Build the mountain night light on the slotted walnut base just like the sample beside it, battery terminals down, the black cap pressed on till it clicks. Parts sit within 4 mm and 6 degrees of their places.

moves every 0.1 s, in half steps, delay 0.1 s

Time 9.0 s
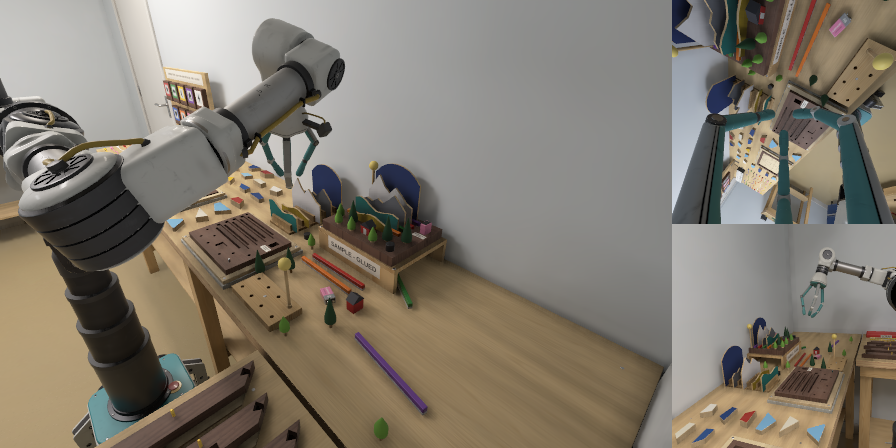C529 R475572436489589544418518445032t500478699i519511699m481511699e440539331

R464508558498460492500
R465504555495460491500
R468500550493460490500
R470496545491462490500
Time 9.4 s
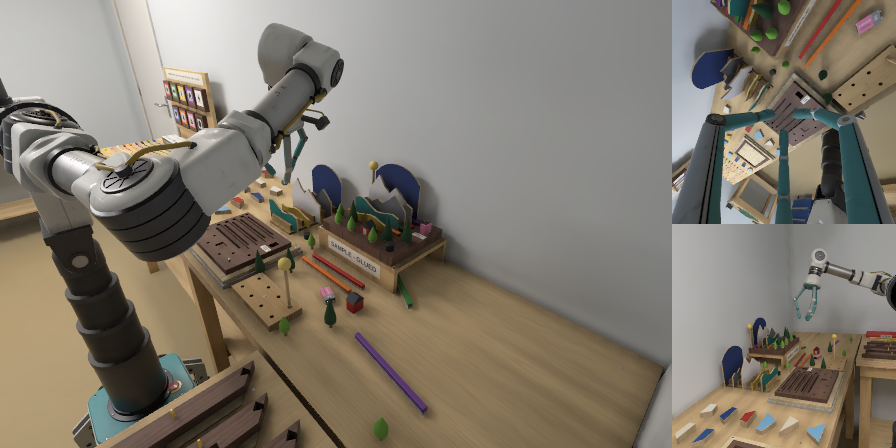C529 R469573446483590539435520427032t500478699i519511699m481511699e449543341

R472494538490464488500
R475492533489466487500e528470542
R477488526487468485500
R481486521487470485500
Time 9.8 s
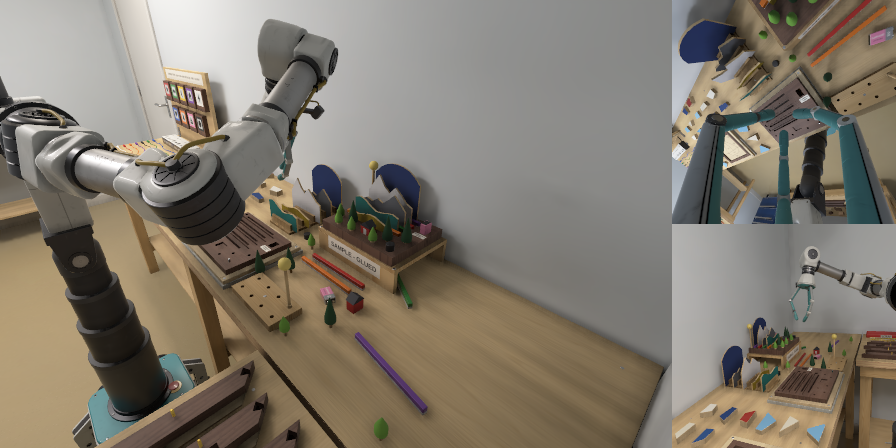C529 R465573452482594530453519414032t500478699i519511699m481511699e457545352

R484486516485472486500
R490488509485474486500
R493484504485476486500
R494484500485480486500
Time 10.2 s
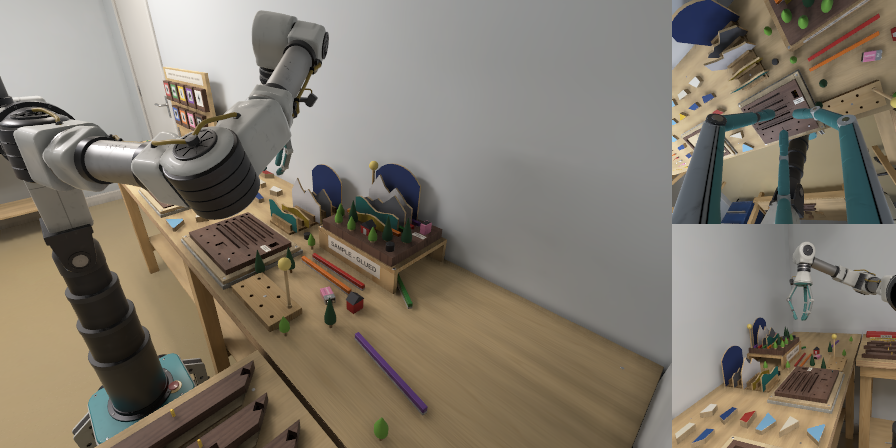C529 R463571453486597519469514406032t500478699i519511699m481511699e461540360

R497482497486482488500
R498484494486484488500
R500482492488486489500
R500482492488488489500
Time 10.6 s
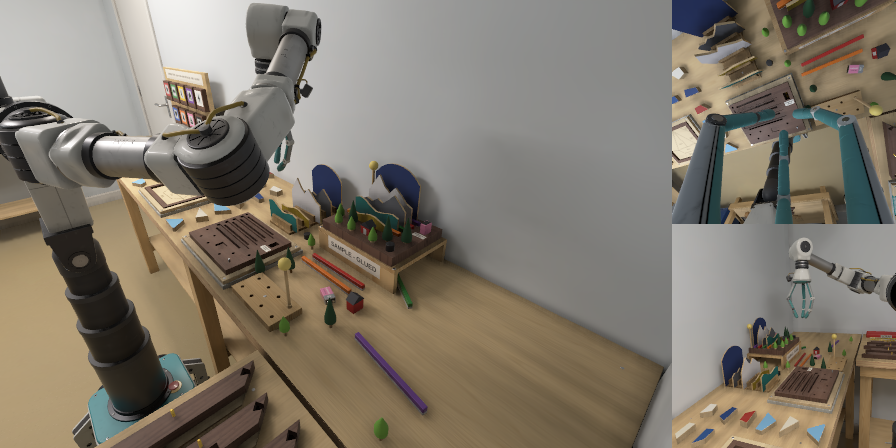C529 R464569452492599510480508402032t500478699i519511699m481511699e463538366

R501484489489490491500e470384465
R501484491491492490500e427280441
R503486489491494492500e424286438
R505488482493498492500e428324445
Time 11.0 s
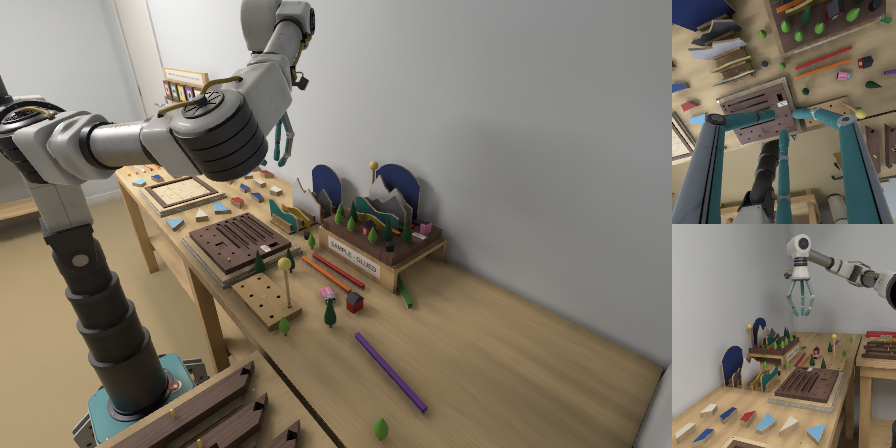C529 R464567452496600504488503401032t500478699i519511699m481511699e463530368

R512486473494502494500e437366453
R514488471496504495500e450410461
R509490476
hold
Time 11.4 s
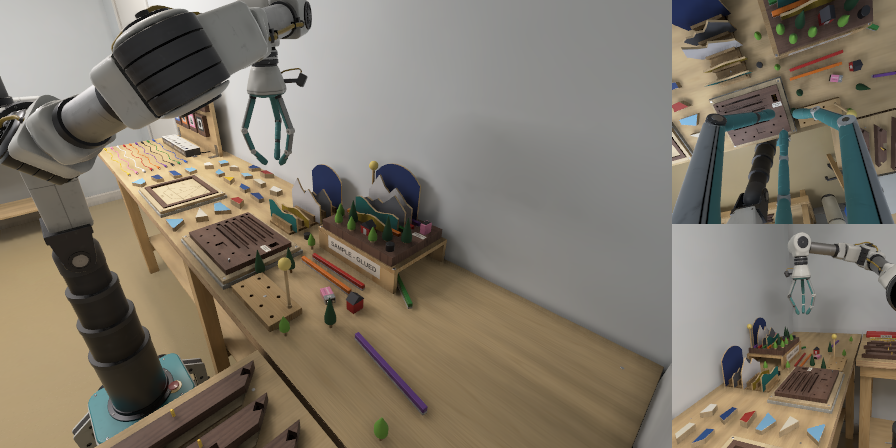C529 R465565449500600501489500401032t500478699i519511699m481511699e455508362

hold
hold
hold
hold
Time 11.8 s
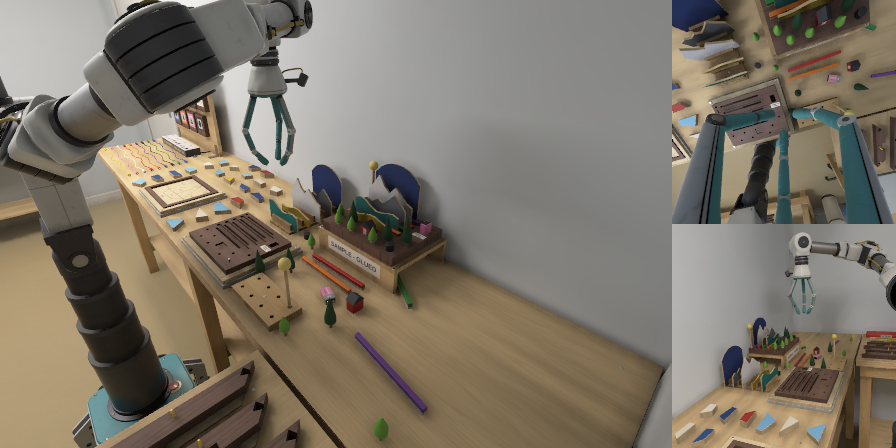C529 R466565448500600500489500401032t500478699i519511699m481511699e454506361

hold
R499484498499502498500t500502500i497499499m503499499
R505476494501506497500t500508498i489494497m511494497
R515506487503516495500t500502499i497498499m503498499
R526554477505526494500t500498501i502501501m498501501
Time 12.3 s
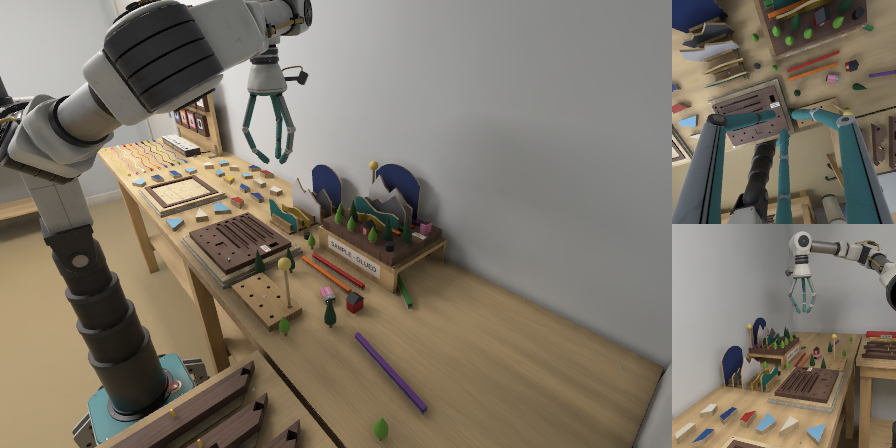C529 R466564448500600500487500401024t500481699i516509698m484509698e453506361

R537602470508534493500
R544624465510538493500
R545634463512540490500e495602439
R544634461512542490500i501501500m499501500e490602442
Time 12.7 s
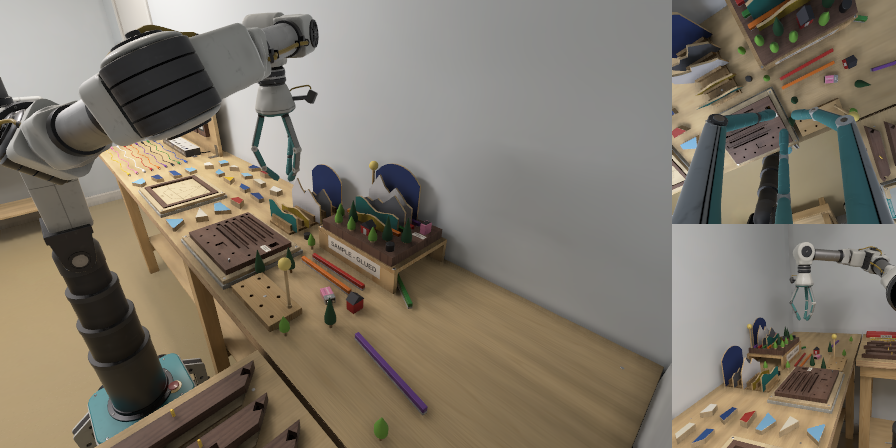C529 R472577444504600504471505405028t500479700i517510699m483510699e453515354

R544636461512542492500e483588445
R545634463512544492500e479582446
R545634463512542492500
R545632463514542491500
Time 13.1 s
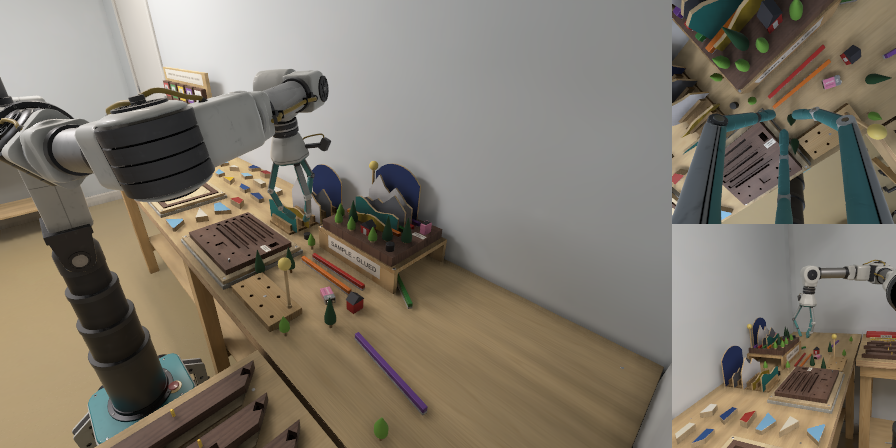C529 R481600438510599509448513415030t500478700i518511699m482511699e452530346

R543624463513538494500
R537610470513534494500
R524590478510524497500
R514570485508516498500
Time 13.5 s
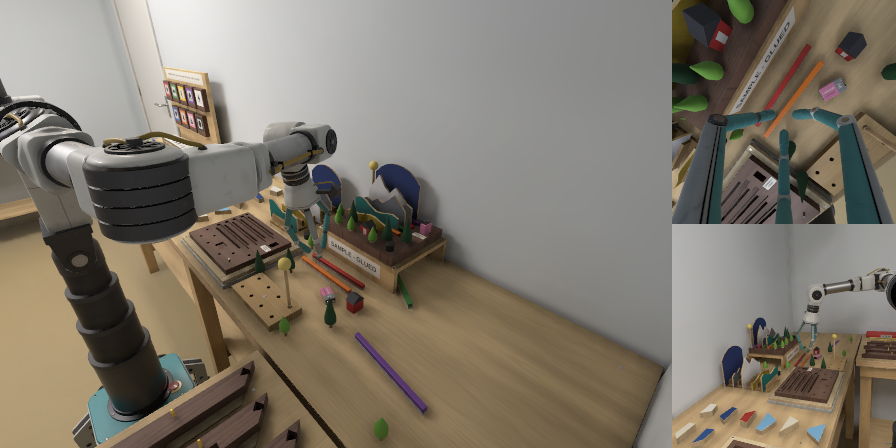C529 R489622432516598513431521431030t500478700i518511699m482511699e448538340

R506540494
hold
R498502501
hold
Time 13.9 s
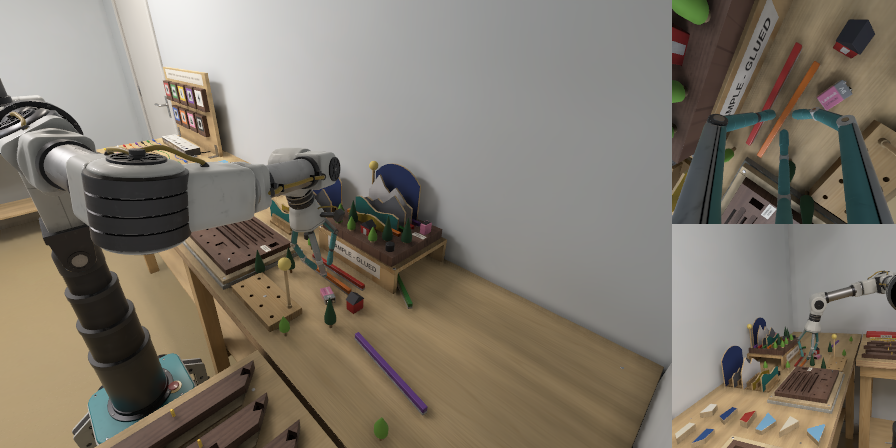C529 R492631431518597515426523436030t500479700i518511699m482511699e447540339

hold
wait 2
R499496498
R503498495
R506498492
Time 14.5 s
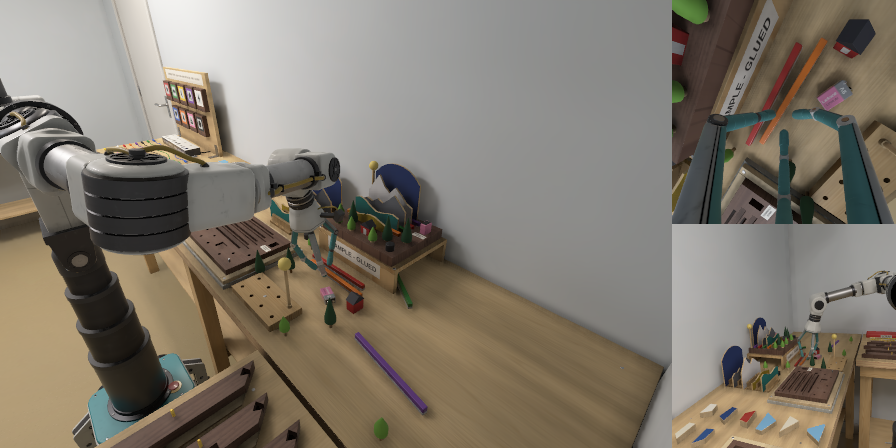C529 R492631430518597515427524436030t500479700i518511699m482511699e447540339

R508500491
R508500491
R508500491
R508500491
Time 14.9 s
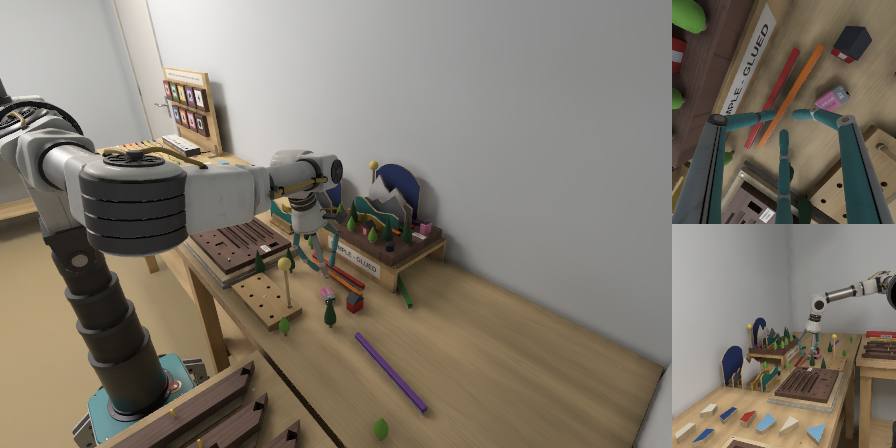C529 R493632429518597515427524436030t500479700i518511699m482511699e447541338

R508500491
R508500491
R508500491
R508502491
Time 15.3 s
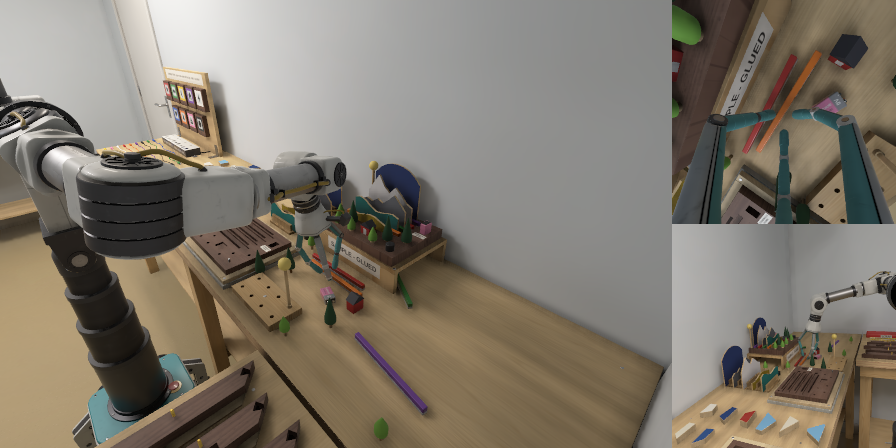C529 R495632428518597515427524436030t500479700i518511699m482511699e446541337

R508502491
R508502491
R506500492
R506500492
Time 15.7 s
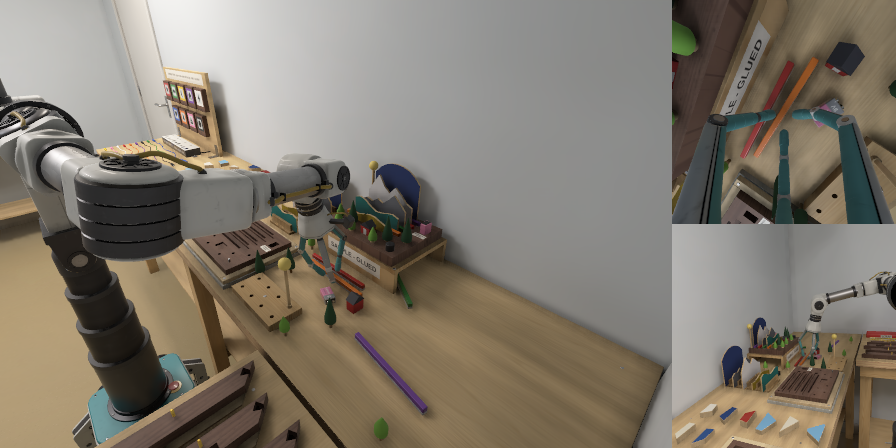C529 R497633426518597515427523436030t500479700i518511699m482511699e446541337

R504502492
R503508495
R499510498
R497512499
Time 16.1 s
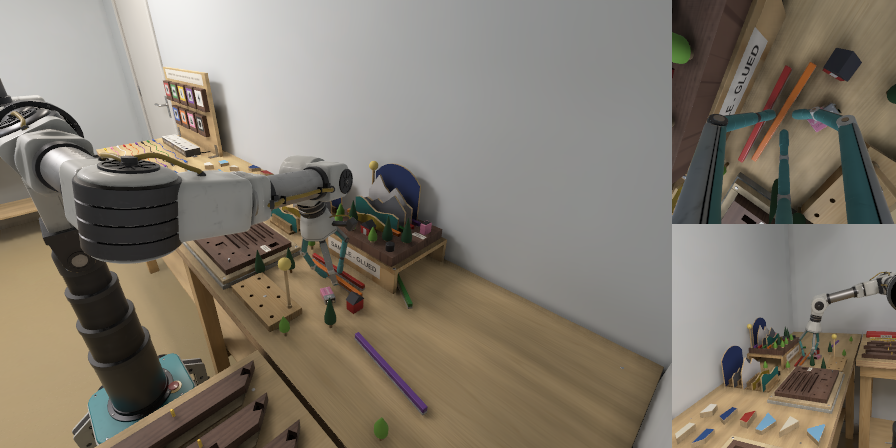C529 R499634425518597516427524436030t500479700i518511699m482511699e446542337

R498512501
R497510499
hold
hold
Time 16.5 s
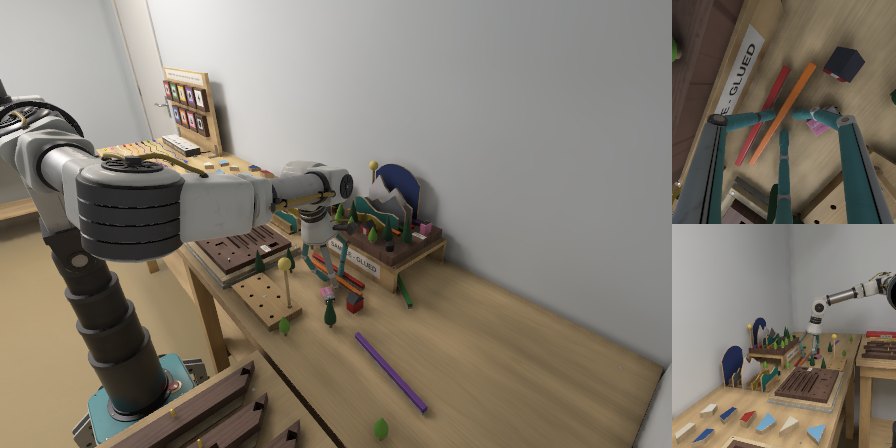C529 R499636424518597516427524436030t500479700i518511699m482511699e446542337

Rt500503500i499499501m501499501
Rt500506500i497498501m504498501
Ri496498501
Rt500506500i495498500m505498500
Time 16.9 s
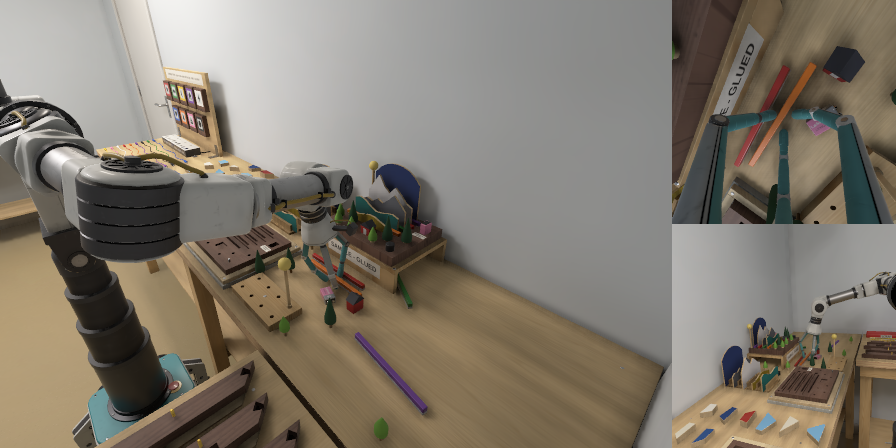C529 R499636424518597516427524436026t500481700i517510700m482509700e446542337

Rt500506500i495498500m505498500
Rt500502500i495498500m505498500
Rt500500499i495497500m501500500
Ri495497499
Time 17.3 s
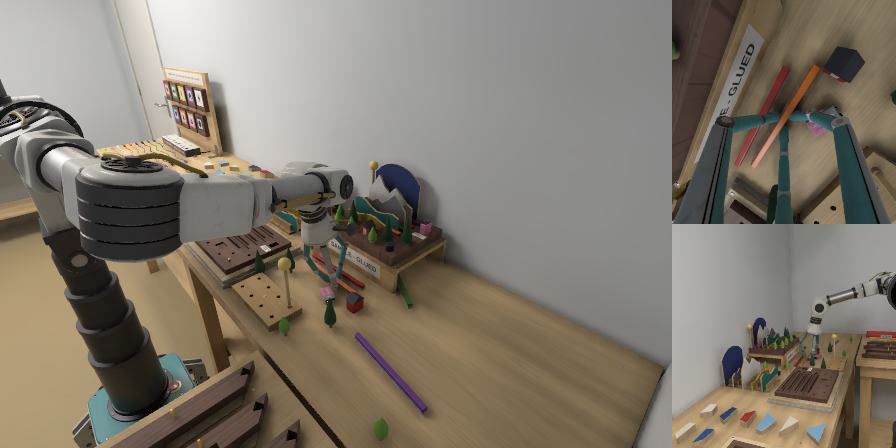C529 R499636424518597516427524436016t500486700i513507700m488507700e446542337

Ri495497499
Rt500505498i496497498m505497498
Rt500512496i490493495m513492495
Rt500518494i483489492m520488492
